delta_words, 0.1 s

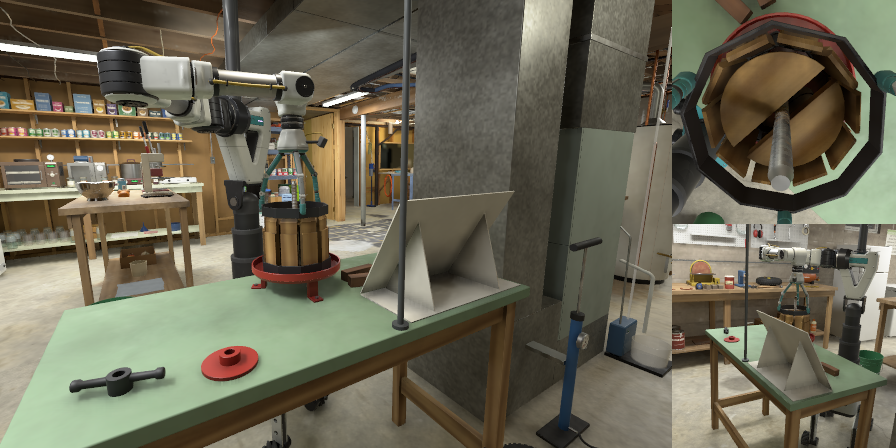R -115 110 897, 0 100 0, -65 0 -76, 175, tips 0 -93 199, 82 48 199, -81 48 199. Base. Camera 342, 0 18 98, 100 1 0

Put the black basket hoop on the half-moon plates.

R right 1 down 2 away 1 tipright 1 close 14t500520504i474484507m526484506 B500500500
